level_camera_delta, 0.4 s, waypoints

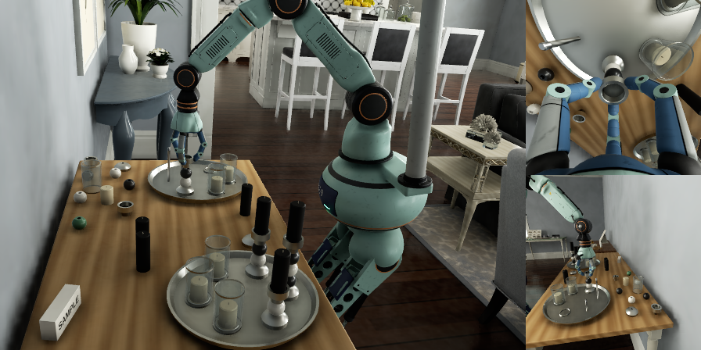R -189 525 1328, 1 100 0, 79 0 -62, 37, tips 0 -27 146, 23 13 146, -23 13 146. Base. Camera 650, 4 39 92, 100 -9 0

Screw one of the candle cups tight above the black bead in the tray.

R500502500500512500486t500514494i481491492m519489491 B500500500
